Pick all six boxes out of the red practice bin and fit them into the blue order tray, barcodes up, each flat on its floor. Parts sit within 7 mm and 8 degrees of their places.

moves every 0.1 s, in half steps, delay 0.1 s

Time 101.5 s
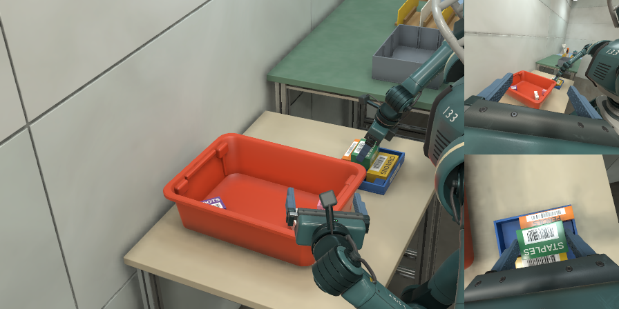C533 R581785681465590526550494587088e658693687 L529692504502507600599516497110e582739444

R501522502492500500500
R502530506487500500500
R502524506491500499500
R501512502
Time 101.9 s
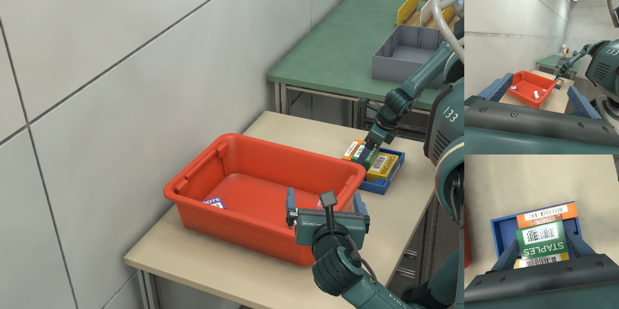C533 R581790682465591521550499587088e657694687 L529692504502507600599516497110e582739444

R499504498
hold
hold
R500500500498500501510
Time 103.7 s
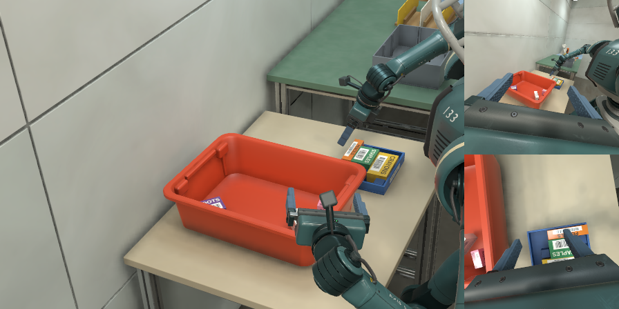C533 R560764672460590517541501591076e648696689 L529692504502507600599516497110e582739444

R396474455502470514500e423520507
R395480453500470515500e419520502
R397486452500470515500e422524497
R395490453502470514500e418524492
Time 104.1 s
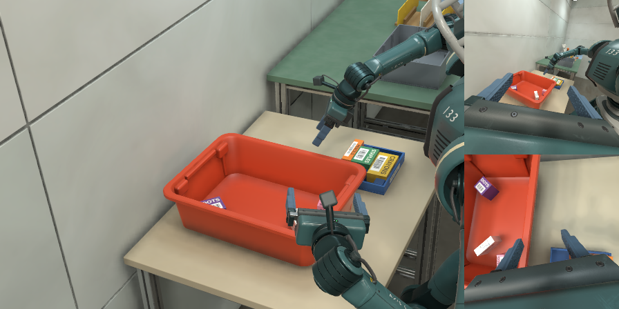C533 R539759663449586507520504598076e632701690 L529692504502507600599516497110e582739444

R395496451502470514500e417518488
R395500451500470515500e419520483
R397506452500470515500e419522477
R397510452502470514500
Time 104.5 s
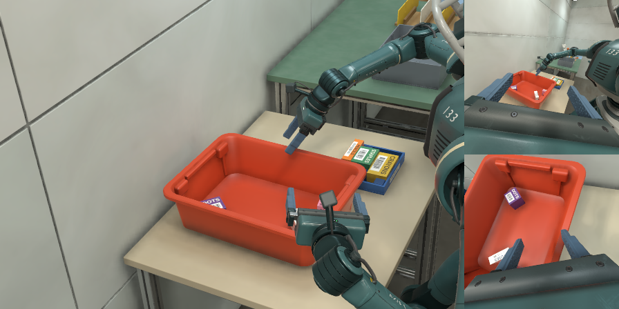C533 R516759653440580496497504600076e614705686 L529692504502507600599516497110e582739444

R399514452502470514500
R399518452500472513500
R400524454500474513500
R400530456501482510500
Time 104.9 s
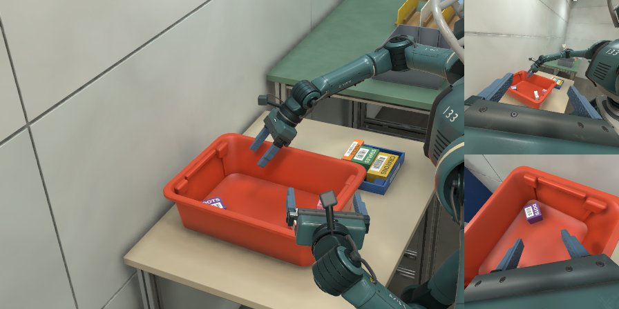C533 R495762642436575483476502597076e597710677 L529692504502507600599516497110e582739444

R403536459502490506500
R408542460
R415548464
R433554473
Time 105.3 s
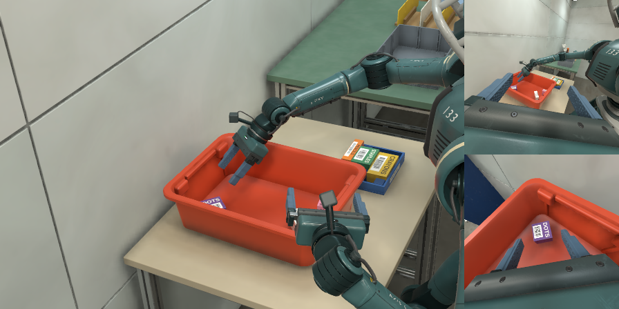C533 R474770633435573478469500595076e580716661 L529692504502507600599516497110e582739444

R455552483
R479540494
R494524500
hold
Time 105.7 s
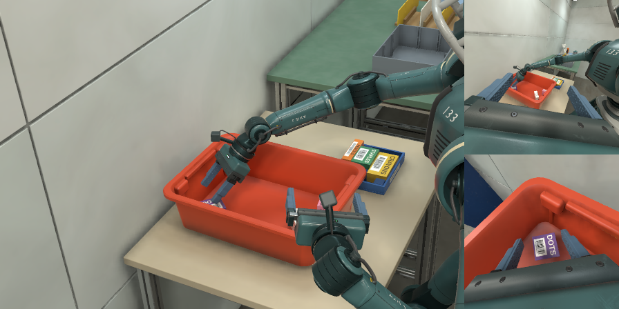C533 R466779630435573479469500595076e574720651 L529692504502507600599516497110e582739444

hold
R501502502
hold
hold
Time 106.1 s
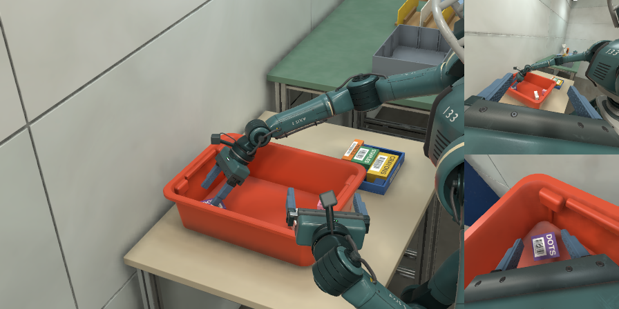C533 R466780630434573479469500595076e574720651 L529692504502507600599516497110e582739444

hold
R501524502
R503546501499498503494
R502554499
R500544500500500500500
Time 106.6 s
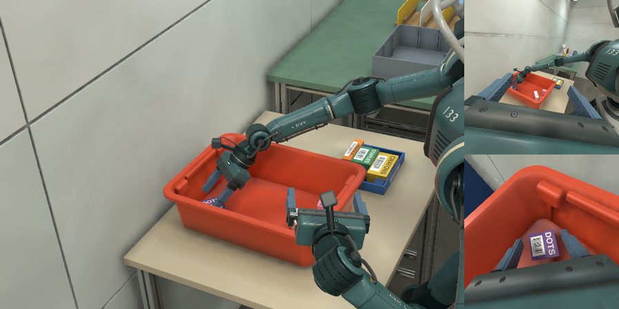C533 R467786630434572478469500595070e574724647 L529692504502507600599516497110e582739444

R500530500
R499516498
R500508500
hold
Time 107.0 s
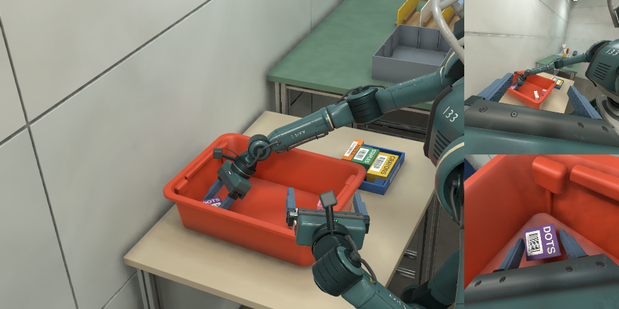C533 R467791630434572478469501595070e573726644 L529692504502507600599516497110e582739444

hold
R500498500500500500474
hold
R498500501
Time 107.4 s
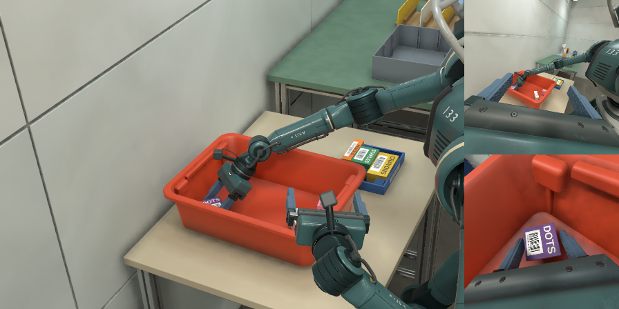C533 R467792630434572478469500595062e573726644 L529692504502507600599516497110e582739444

hold
hold
hold
R514480506
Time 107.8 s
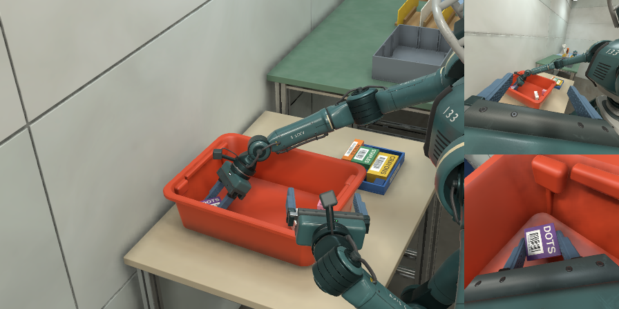C533 R466791630434572478469500595057e573726643 L529692504502507600599516497110e582739444

R533458513
R553438523
R569430527
R577430531500494500500
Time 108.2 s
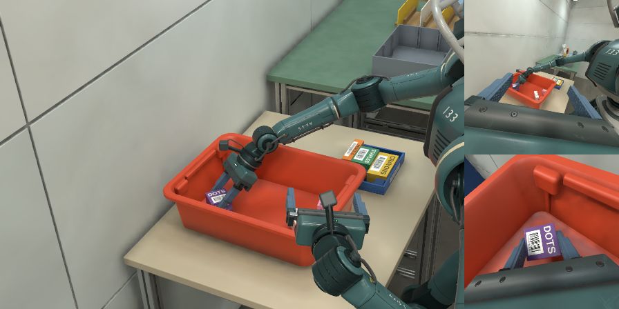C533 R474782633434572479469500595057e583720662 L529692504502507600599516497110e582739444

R581432531499490498500
R585436532499482496500
R587438530497474497500
R589444531497470497500
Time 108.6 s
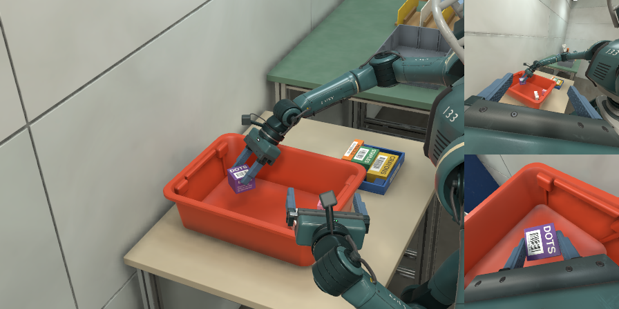C533 R492768640437573473460500592057e598713678 L529692504502507600599516497110e582739444

R592448532498470494500
R594452533498468494500
R597456535499468496500
R601464534499468496500
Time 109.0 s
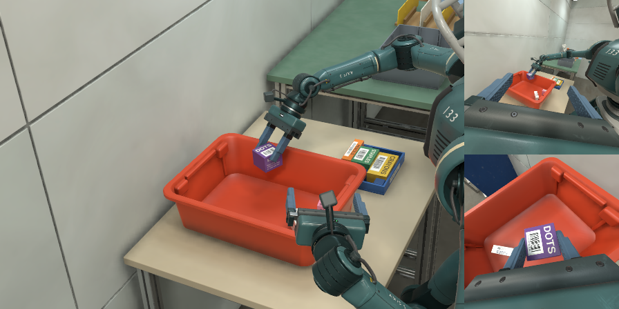C533 R511758647447574459442503581057e615708686 L529692504502507600599516497110e582739444

R603470535498468494500
R604478537498468494500
R606486538499470496500
R607498540499470496500
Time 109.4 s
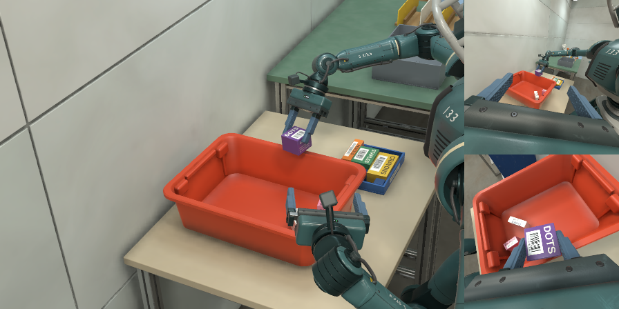C533 R532752654459575448425505566057e631703689 L529692504502507600599516497110e582739444

R606512538499470496500
R599532536497476497500
R590550535497484497500
R570570529
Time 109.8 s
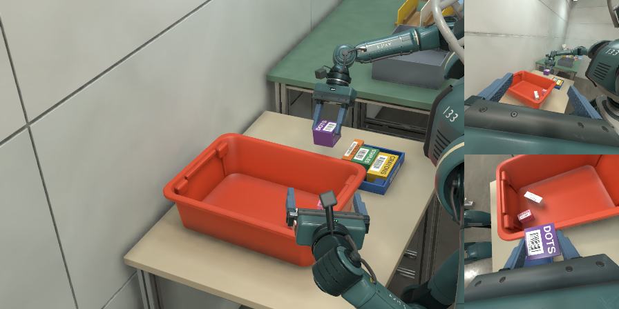C533 R554756662471575441415508552057e644699689 L529692504502507600599516497110e582739444

R551582522
R531580513
R517568507
R505544503
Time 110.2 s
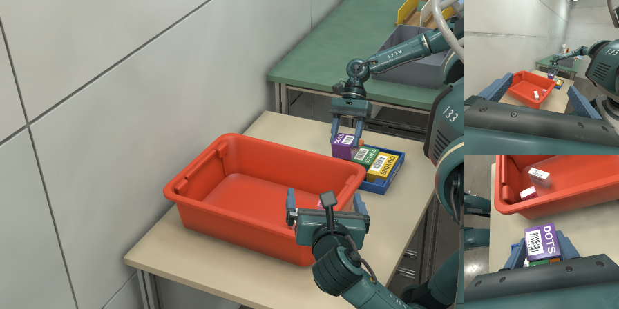C533 R563773666472575440414508550057e646701689 L529692504502507600599516497110e582739444

R501522502
R500508500
hold
hold
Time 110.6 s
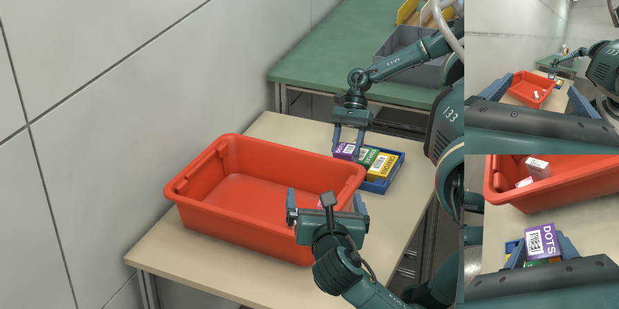C533 R564777667472576441414508550057e645702689 L529692504502507600599516497110e582739444

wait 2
R499512498
R501524496501500502500
R502526499
R504518505e490502501
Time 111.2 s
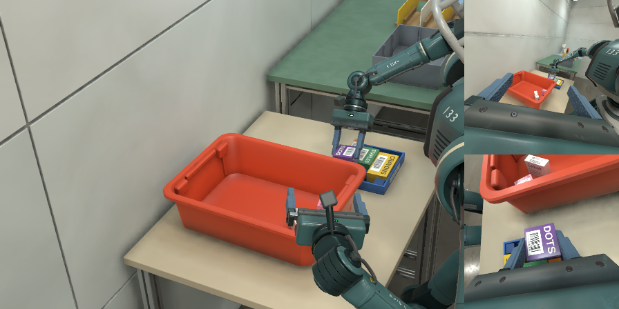C533 R564781666472576441414508550057e644704689 L529692504502507600599516497110e582739444

R504516505
R501512502
R498508501
R494502502
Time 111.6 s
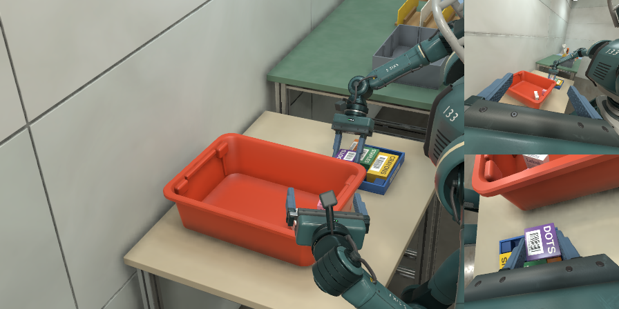C533 R564784667472575441414507550057e643704689 L529692504502507600599516497110e583739444

R494504502
R497510499
R502516499499500504500
R504518501499500509500
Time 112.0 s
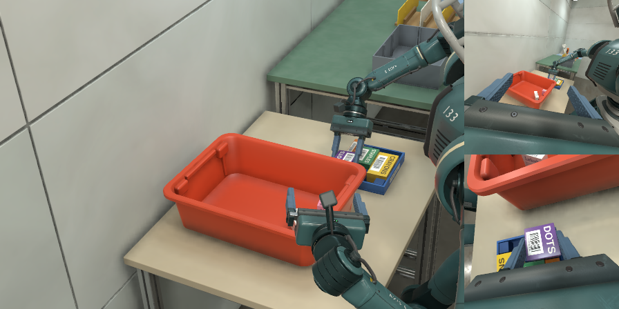C533 R563785667472575441414507550057e642705689 L529692504502507600599516497110e583739444

R504518501498500513500
R504518501500500513500
R502514499
R500508500
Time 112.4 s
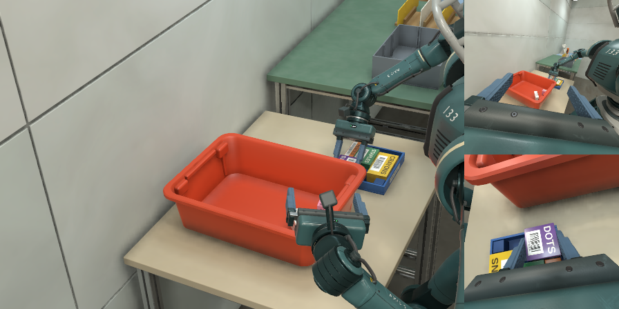C533 R564789667466573440413500550057e643706689 L529692504502507600599516497110e583739444

R500504500
hold
hold
hold
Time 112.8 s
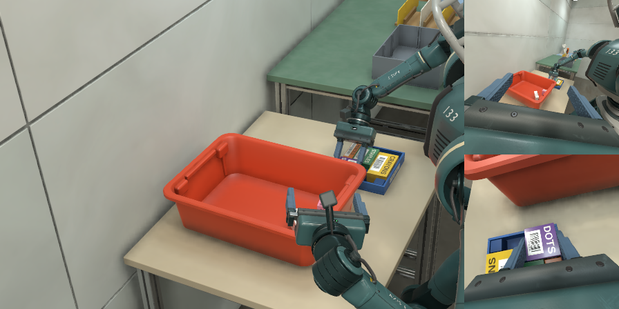C533 R564790667466573440413500550057e643706688 L529692504502507600599516497110e583739444

R500500500500500500510
R500500500500500500509
hold
hold
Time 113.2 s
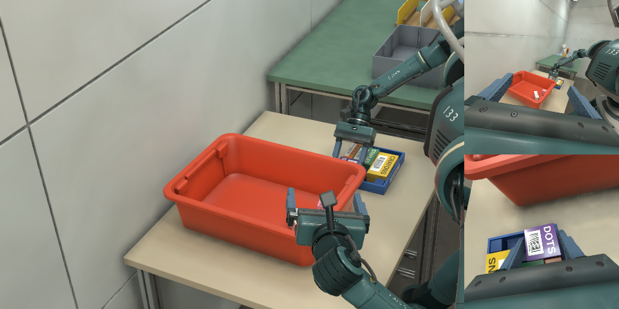C533 R564790667466573440413500550066e643706688 L529692504502507600599516497110e583739444

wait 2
R499472498500502500500
R499444496499506498500
R496426493504516492500
R492428488506526486500
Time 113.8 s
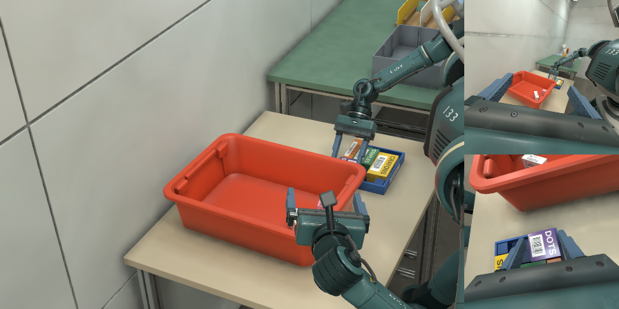C533 R564781666464574443416502555066e647701689 L529692504502507600599516497110e583739444

R490436487507530481500
R489446485507532481500
R488452481507534481500
R486456475504534480481
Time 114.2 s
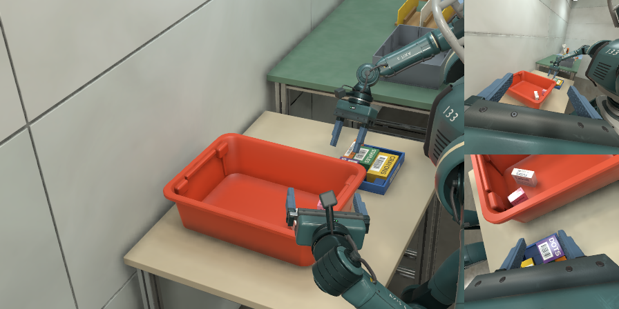C533 R562768662463582456432508573066e652695688 L529692504502507600599516497110e583739444

R487460471504534480500
R484462467507534481500
R482466464507534481500
R481472460506534479500
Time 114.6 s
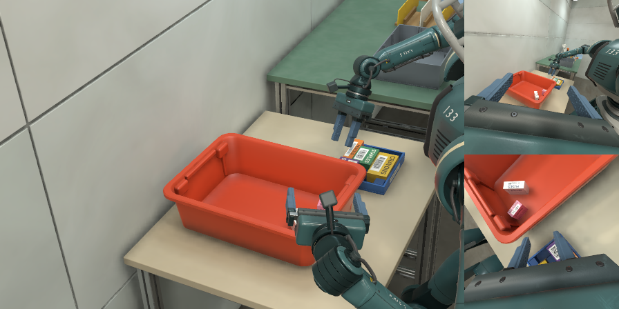C533 R559760656465588468453513588047e649696689 L529692504502507600599516497110e583739444

R480480456506534479500
R478484457507534481500
R477492455507534481500
R479498452506534479500e420522498
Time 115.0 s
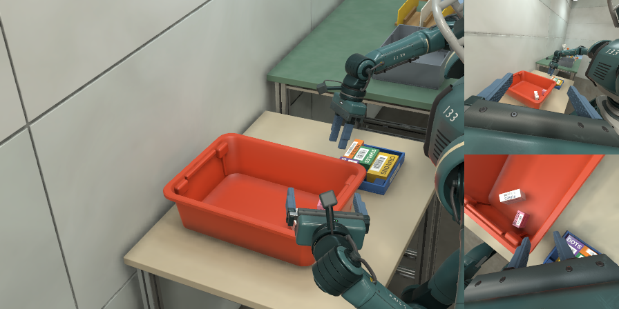C533 R554757646472594481478513597047e637701690 L529692504502507600599516497110e583739444

R479504452506534479500e414520493
R479510452507534481500e415518489
R481518453507534481500e414524481
R482522455507534481500
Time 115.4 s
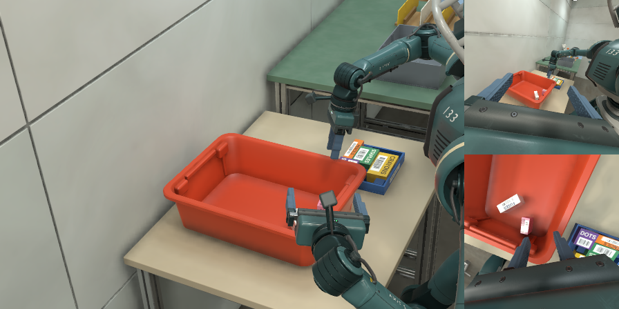C533 R550759636483598491504510599047e618706687 L529692504502507600599516497110e582739444

R484528457506532479500
R485534459506532479500
R484546455507532481500
R483560453506528486500
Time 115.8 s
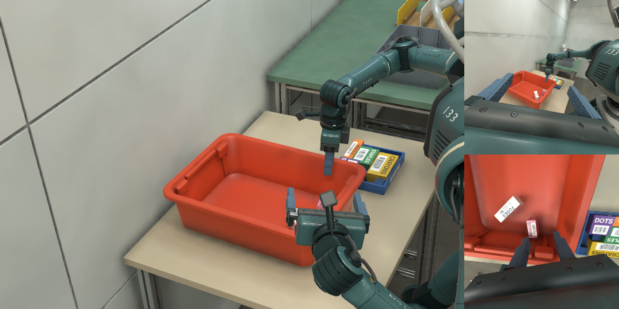C533 R546766627496600498529503596047e602712680 L529692504502507600599516497110e582739444

R486566461503518491500
R490562474
R494542487
R499524496
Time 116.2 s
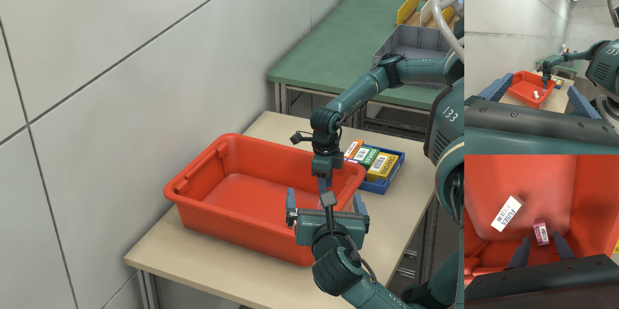C533 R544779621501600500536500593047e596718674 L529692504502507600599516497110e582739444

hold
hold
hold
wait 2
R497524499500502500494
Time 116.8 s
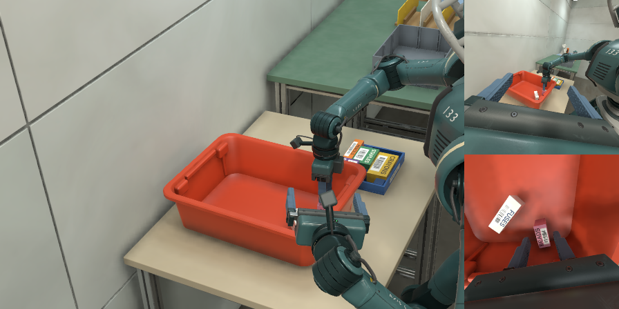C533 R544780621500600500536500593047e596719674 L529692504502507600599516497110e583739444

R497548499
R500548500
R500530500
R500514500
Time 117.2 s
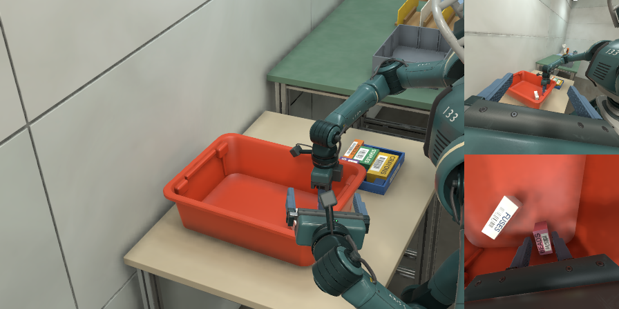C533 R544787621501600500537500593041e596722672 L529692504502507600599516497110e583739444

hold
hold
R500498500500500500474
hold
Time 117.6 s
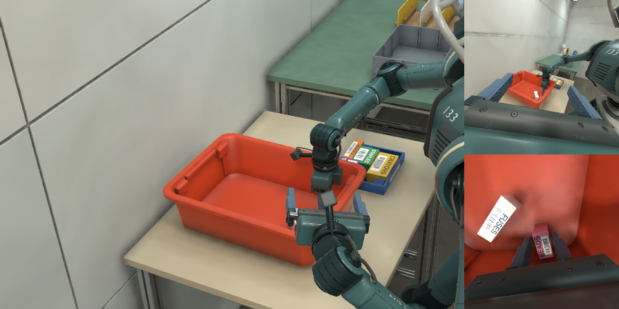C533 R544789621501600500537500593040e597722672 L529692504502507600599516497110e583739444

hold
R500500500
hold
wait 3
R500472506
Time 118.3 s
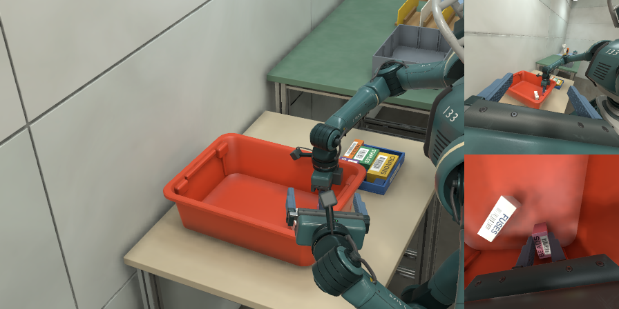C533 R544788621501600500537500593027e597722672 L529692504502507600599516497110e583739444

R502442512503502501500
R505416522505504503500
R509404529505506503500
R513396540505508503500e517446528
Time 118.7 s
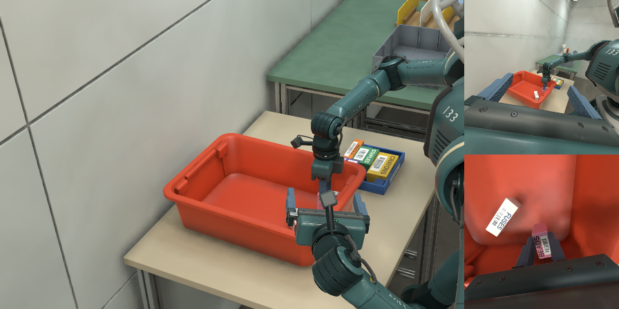C533 R544775624499600502539499592027e598715677 L529692504502507600599516497110e583739444

R521400546507508502500e527444532
R532410555507506502500
R541422565508508504500
R557450574508508504500
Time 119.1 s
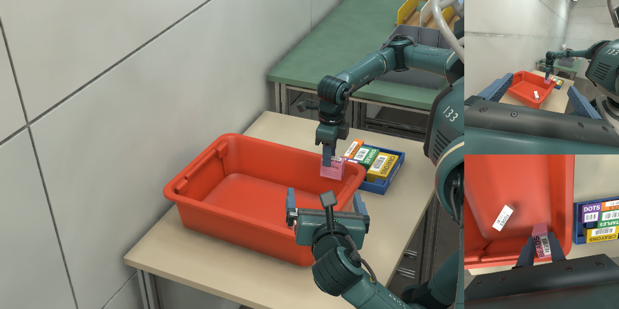C533 R550755634496600506544496590027e607705684 L529692504502507600599516497110e583739444

R569478579507508502500
R573514572505506503500
R572544563505506503500
R568568550
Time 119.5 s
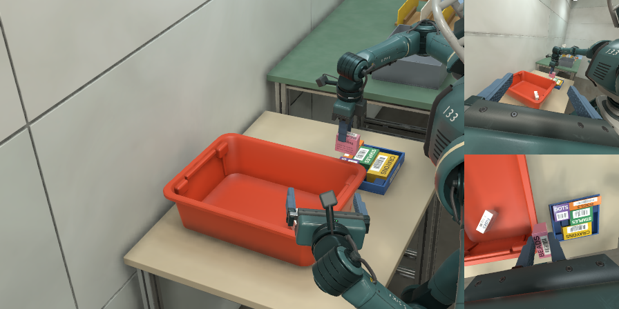C533 R564753650494599511549493587027e629701689 L529692504502507600599516497110e583739444

R559580536503502501500
R538578522
R522566510
R509544503
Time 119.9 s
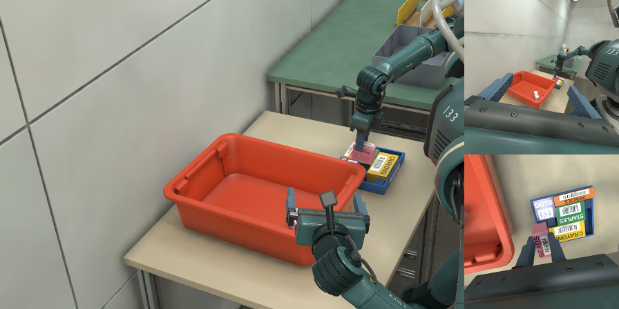C533 R574769657493599513550492586027e640701690 L529692504502507600599516497110e583739444

R503524501
R500508500
hold
R500500500
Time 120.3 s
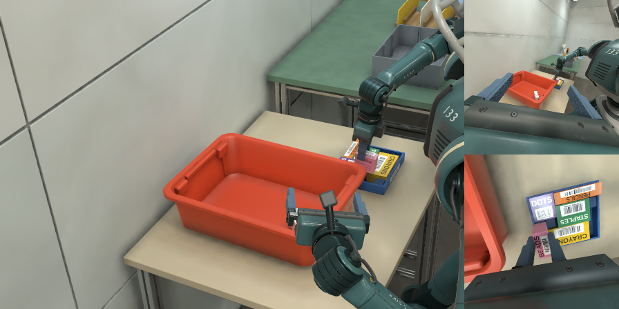C533 R575773657493599513550492586027e640702689 L529692504502507600599516497110e583739444

hold
hold
R500510500
R500522500497502499500
R499528498
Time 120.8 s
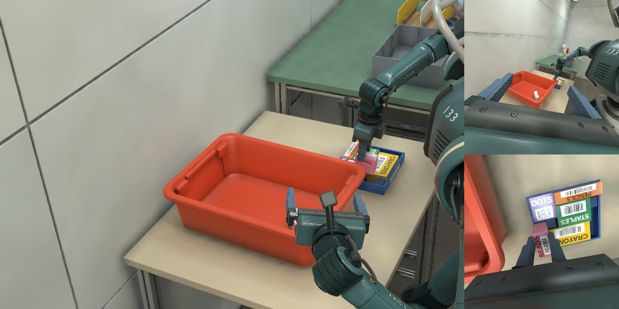C533 R575776658494599513550492586027e640703689 L529692504502507600599516497110e583739444

R499526498
R499516503
R499506509
R498504507
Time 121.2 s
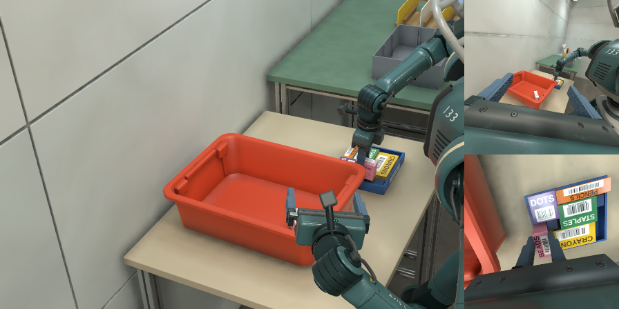C533 R575779658494599512551492586027e639704689 L529692504502507600599516497110e583739444

R499508503
R499508496
R500504494
R500504494
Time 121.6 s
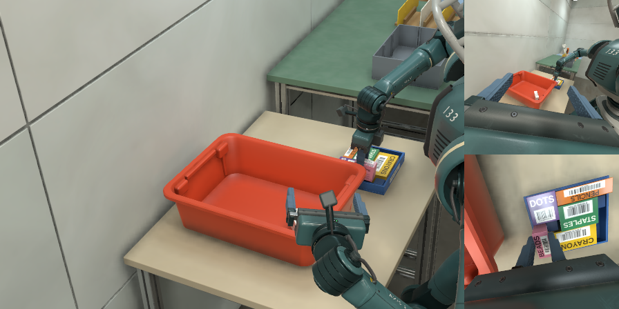C533 R575781658494599512551492586027e639704689 L529692504502507600599516497110e583739444

R499510498
R499518503493500498500
R498520507486500494500
R498522507482500491500
